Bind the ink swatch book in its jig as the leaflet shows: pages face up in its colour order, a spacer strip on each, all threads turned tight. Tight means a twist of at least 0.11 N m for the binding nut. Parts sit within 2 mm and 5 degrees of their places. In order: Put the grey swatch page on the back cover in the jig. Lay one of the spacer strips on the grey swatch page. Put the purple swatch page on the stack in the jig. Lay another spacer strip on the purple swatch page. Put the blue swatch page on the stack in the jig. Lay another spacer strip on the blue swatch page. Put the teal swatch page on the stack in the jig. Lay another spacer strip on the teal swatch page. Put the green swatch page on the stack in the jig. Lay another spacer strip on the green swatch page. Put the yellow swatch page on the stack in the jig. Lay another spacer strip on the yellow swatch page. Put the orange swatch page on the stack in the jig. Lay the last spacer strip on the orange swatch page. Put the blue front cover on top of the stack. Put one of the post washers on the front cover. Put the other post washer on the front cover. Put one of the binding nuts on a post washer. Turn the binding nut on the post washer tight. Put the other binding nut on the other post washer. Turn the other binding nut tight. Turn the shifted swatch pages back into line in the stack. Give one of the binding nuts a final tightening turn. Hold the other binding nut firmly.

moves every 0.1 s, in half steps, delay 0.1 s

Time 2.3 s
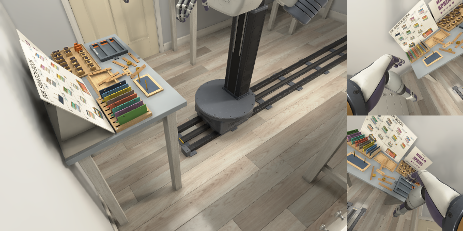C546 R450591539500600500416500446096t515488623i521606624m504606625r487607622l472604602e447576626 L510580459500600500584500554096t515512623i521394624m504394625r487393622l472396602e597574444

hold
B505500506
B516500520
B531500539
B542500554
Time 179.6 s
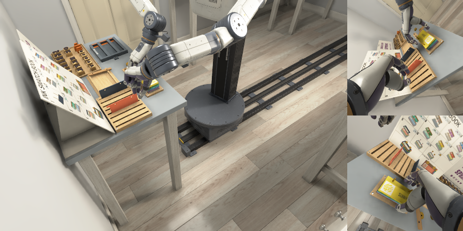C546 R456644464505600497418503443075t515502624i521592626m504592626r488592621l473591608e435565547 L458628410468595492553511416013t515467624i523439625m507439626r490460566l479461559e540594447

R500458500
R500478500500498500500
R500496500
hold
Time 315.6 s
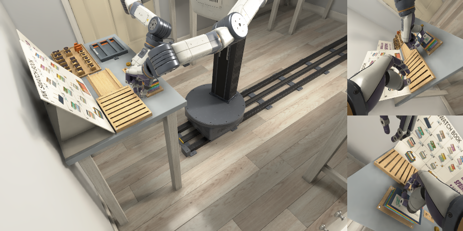C546 R458646451497600497421496439003t518534606i518559608m507544567r490541559l479541554e441597542 L459628411469595492553511416013t515467625i524440625m507439626r490460566l479461560e541594448

R500502500502500499500
R499506498
R499508498
R500508500
R500506500
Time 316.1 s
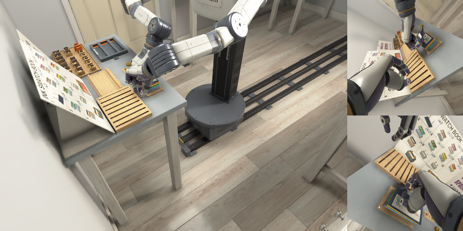C546 R458647451497600498421497439003t518534606i518559608m507544567r490541559l479541554e441597542 L459628411469595492553511416013t515467625i524440625m507439626r490460566l479461560e541594448

hold
hold
hold
hold
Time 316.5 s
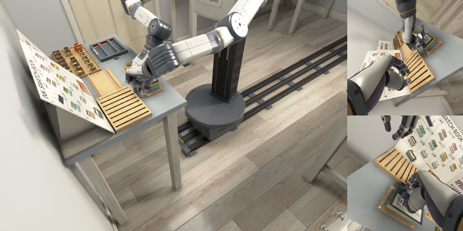C546 R458648451497600498421497439003t518533606i518559608m507544567r490541559l479541554e441598542 L459628411469595492553511416013t515467625i524440625m507439626r490460566l479461560e541594448

R500504500
R500508500
hold
hold
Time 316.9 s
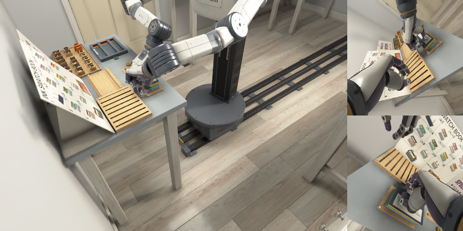C546 R458649451497600498421496439003t518533606i518559608m507544567r490541559l479541554e441598542 L459628411469595492553511416013t515467625i524440625m507439626r490460566l479461560e541594448

hold
hold
Rt500502499
Rt500501500i500499500
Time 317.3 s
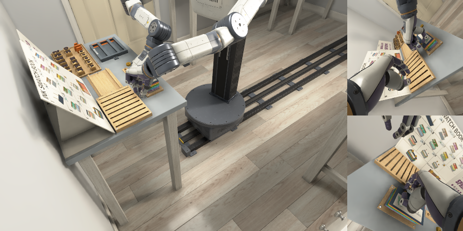C546 R458649451497600498421496439003t518533606i518559608m507544567r490541559l479541554e441598542 L459628411469595492553511416013t515467625i524440625m507439626r490460566l479461560e541594448

Rt500499500i500501500
Rt500496501i500504500
Rt500494502i499506500
Rt500495500i499507500m500500503r500500502l500500502
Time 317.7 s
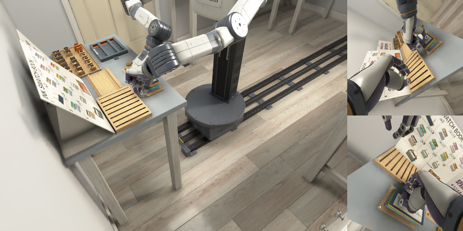C546 R458649451497600498421496439008t517530607i518563608m507544567r490541559l479541554e441598542 L459628411469595492553511416013t515467625i524440625m507439626r490460566l479461560e541594448

Rm500500505l500500503
Rm500500506
Rr500500502
Rl500500502
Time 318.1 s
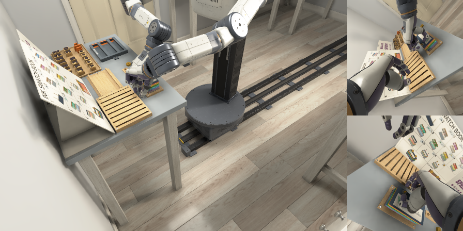C546 R458649451497600498421496439013t518527606i517567608m507544573r490541562l478541556e441598542 L459628411469595492553511416013t515467625i524440625m507439626r490460566l479461560e541594448

R499496503m499500501r499500502
R496472506500496500500r499500502e488478508
R486448513500490500500r500500502l500499501
R459450536501474497500
R435470560503458497500r500499501
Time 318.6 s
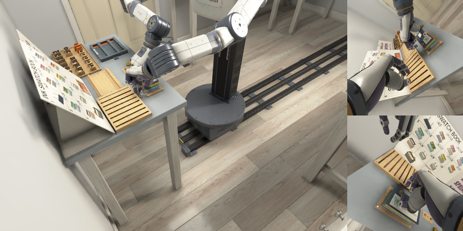C546 R456642453497600498424496435013t518527606i517567608m506544574r490541564l478540558e436594547 L459628411469595492553511416013t515467625i524440625m507439626r490460566l479461560e541594448

R418484577503448497500r500499501
R417488579504444498500l501499501e438488625
R418492577502446499500r500500501e450484622
R419494574501448502500
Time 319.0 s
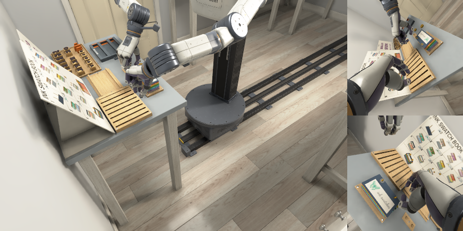C546 R440639468499600500452499412013t517527606i517567608m506544574r490540565l478539559e423591571 L459628411469595492553511416013t515467625i524440625m507439626r490460566l479461560e541594448

R415500574502452505500
R412504573501454508500
R411510571500454509500
R413508570500456509500
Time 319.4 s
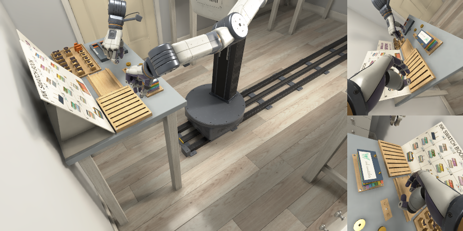C546 R422639483495600500484499401013t518527606i517567608m506544574r490540566l479539560e419591591 L459628411469595492553511416013t515467625i524440625m507439626r490460566l479461560e541594448

R411508571500456509500
R413508570498456510500e501502555
R413510570499454512500e502504543
R411508571500454511500e504508533
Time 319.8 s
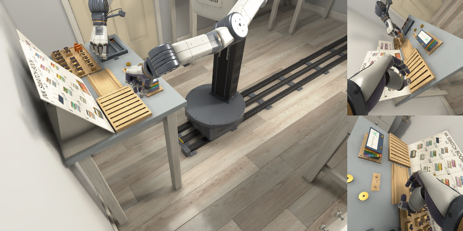C546 R404641496489599496515497401013t518527606i517567608m506544574r490540566l479539560e419592603 L459628411469595492553511416013t515467625i524440625m507439626r490460566l479461560e541594448

R412510573500454511500e504510523
R415512569500456509500e502508510
R428524559500462509500
R446538545499472507500
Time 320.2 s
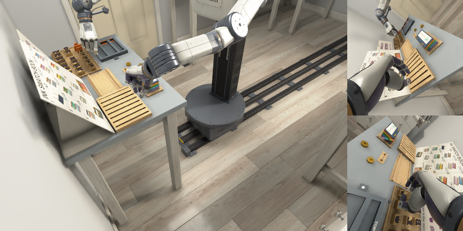C546 R386643511484598491545499410013t518527606i517567608m506544574r490540566l479539560e419594606 L459628411469595492553511416013t515467625i524440625m507439626r490460566l479461560e541594448

R470554525500484504500
R488556508
R498538501501498502500
R500516500
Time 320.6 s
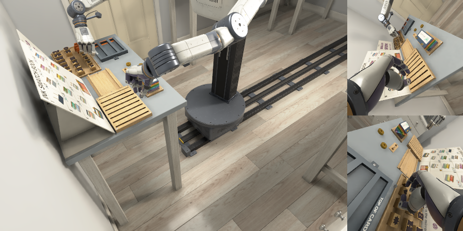C546 R381652515483598489553500415013t517527606i517567608m506544574r490540566l479539560e420598605 L459628411469595492553511416013t515467625i524440625m507439626r490460566l479461560e541594448

hold
hold
R500512500
R501524502
